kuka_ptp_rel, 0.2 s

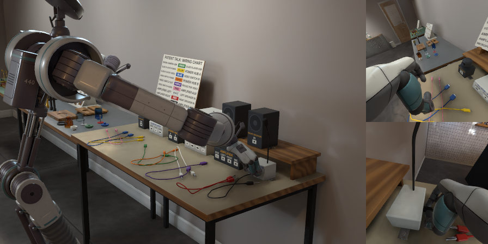R joints 75 42 -80 82 -149 94 -28, 790 -377 818, 37 -4 -93, -18 -98 -3, 0, tips 21 42 133, 27 70 137, 9 55 79. L joints 125 78 -122 123 -129 95 -37, 572 511 1036, 25 0 -97, 0 -100 0, 20, tips 24 -30 134, 25 -87 135, 8 -54 93. Torso joints 522. Base. Camera -590 -1731 1571, 57 78 -26, 81 -59 0

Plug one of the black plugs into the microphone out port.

R: SET_thumb({thumb_x -7.1, thumb_y -27.3, thumb_z 16.1})
R: SET_index({index_x -5.9, index_y 27.2, index_z 21.3})
R: SET_middle({middle_x 0.0, middle_y -0.8, middle_z 0.0})
